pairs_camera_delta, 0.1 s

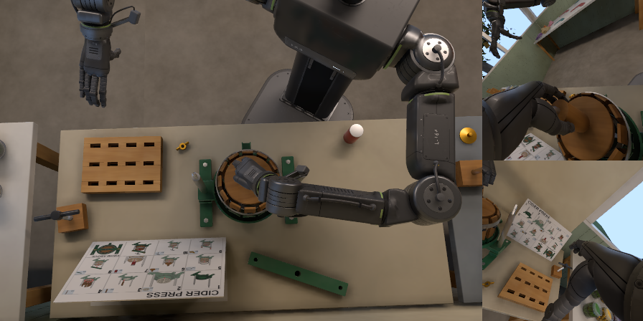R -306 -191 970, -2 31 95, -17 94 -31, 81, tips 13 -31 89, 18 110 90, 3 111 91, -10 111 88, -26 106 69. L 28 36 1031, 2 21 98, 73 66 -16, 36, tips 11 -19 106, 22 -66 106, 2 -69 105, -9 -34 55, -18 -33 50. Base. Camera 2048, 0 -21 -98

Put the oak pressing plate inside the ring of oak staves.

R: position x=+0 y=+0 z=+0 rotation rx=+0.0 ry=-0.1 rz=+0.0 thumb thumb_x=+0 thumb_y=+0 thumb_z=+0 index index_x=+0 index_y=+0 index_z=+1 middle middle_x=+0 middle_y=-1 middle_z=+0 ring ring_x=+0 ring_y=+0 ring_z=+0 little little_x=+0 little_y=+0 little_z=+0 | L: position x=+0 y=+8 z=+41 rotation rx=+0.0 ry=-0.1 rz=+0.0 grip=-15 thumb thumb_x=+1 thumb_y=-22 thumb_z=-5 index index_x=-2 index_y=+9 index_z=-1 middle middle_x=+0 middle_y=+12 middle_z=-2 ring ring_x=+0 ring_y=+0 ring_z=+0 little little_x=+0 little_y=+0 little_z=+0 | base forward=+0 left=+0 turn_left=+0.0
